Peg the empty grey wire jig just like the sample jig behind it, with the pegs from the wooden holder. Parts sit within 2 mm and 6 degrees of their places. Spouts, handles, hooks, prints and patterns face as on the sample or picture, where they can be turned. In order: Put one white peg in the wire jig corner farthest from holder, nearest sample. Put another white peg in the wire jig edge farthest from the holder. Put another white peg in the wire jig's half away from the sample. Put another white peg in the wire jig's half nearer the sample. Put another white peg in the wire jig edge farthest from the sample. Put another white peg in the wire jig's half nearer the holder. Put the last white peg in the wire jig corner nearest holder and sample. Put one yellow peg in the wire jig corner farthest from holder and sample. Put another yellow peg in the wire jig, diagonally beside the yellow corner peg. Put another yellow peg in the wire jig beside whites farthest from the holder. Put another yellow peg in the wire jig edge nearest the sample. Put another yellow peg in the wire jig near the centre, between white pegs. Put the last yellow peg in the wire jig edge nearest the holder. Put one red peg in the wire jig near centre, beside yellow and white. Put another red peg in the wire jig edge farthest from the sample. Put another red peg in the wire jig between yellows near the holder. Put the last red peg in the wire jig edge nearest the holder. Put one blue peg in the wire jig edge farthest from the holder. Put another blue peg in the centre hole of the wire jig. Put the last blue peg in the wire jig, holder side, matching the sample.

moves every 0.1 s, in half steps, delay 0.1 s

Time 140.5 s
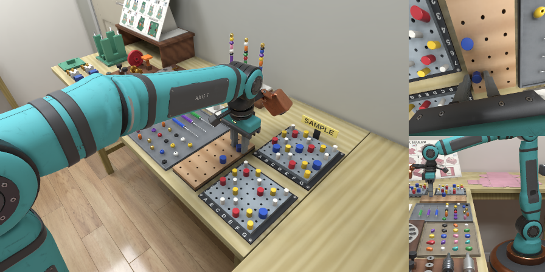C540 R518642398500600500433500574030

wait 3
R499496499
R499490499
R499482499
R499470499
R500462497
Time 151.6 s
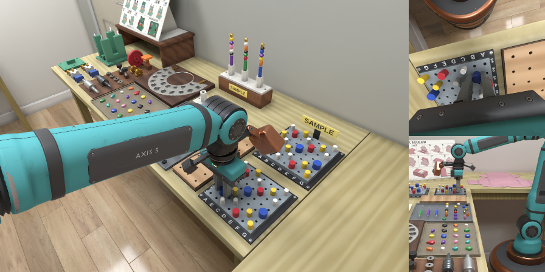C540 R504642358500600500433500574019

hold
hold
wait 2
R499492499
R499482499
R499468499
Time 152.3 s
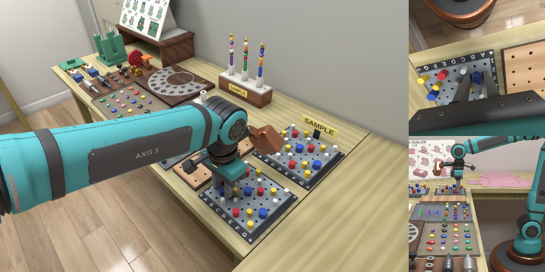C540 R504642358500600500433500574030

R500456500
R501444499
R505434494500500500540
R512424487500500500540
R519416482500500500540
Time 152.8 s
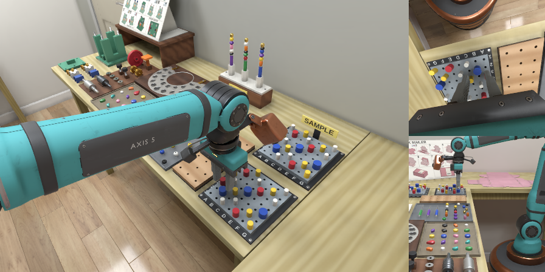C540 R505632357500600500433500574045

R527414476500500500540
R530418473500500500536
R530428473
R524440476
R519456482
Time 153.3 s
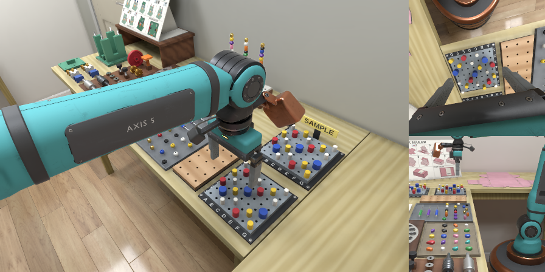C540 R511615353500600500433500574110

R512468487
R507480493
R503488494
R500494497
hold
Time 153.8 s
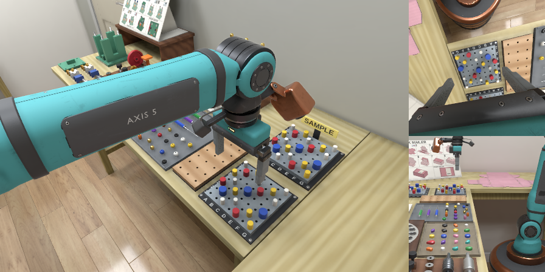C540 R513610350500600500433500574110

hold
hold
hold
hold
hold
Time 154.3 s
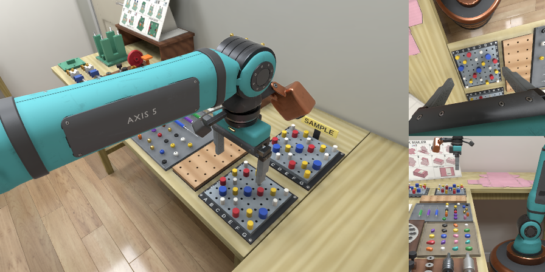C540 R513610350500600500432500574110

hold
hold
hold
hold
hold
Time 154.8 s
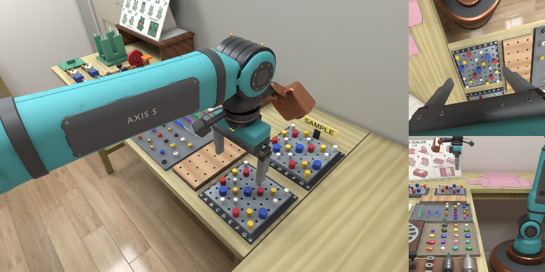C540 R513610350500600500432500574110

done
